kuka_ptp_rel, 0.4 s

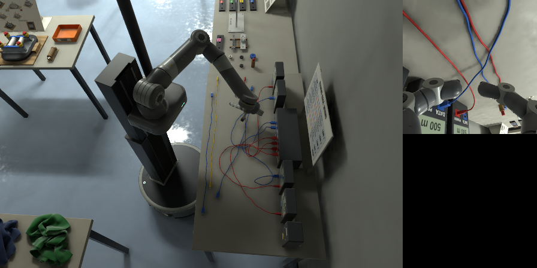R joints -85 85 -62 111 -33 -94 2, 442 396 90, -5 46 -89, -99 10 11, 21, tips 0 -23 158, 30 124 158, 0 21 160, -30 119 162. Torso joints 922. Base. Camera 731 -588 1507, -30 42 -86, 89 45 -8

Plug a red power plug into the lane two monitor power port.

PTP_REL {A1 -6.30, A2 1.17, A3 -0.16, A4 -7.17, A5 -2.57, A6 2.26, A7 3.24}
SET_ring({ring_x 0.0, ring_y 1.7, ring_z -2.0})
SET_torso({t1 5.1})
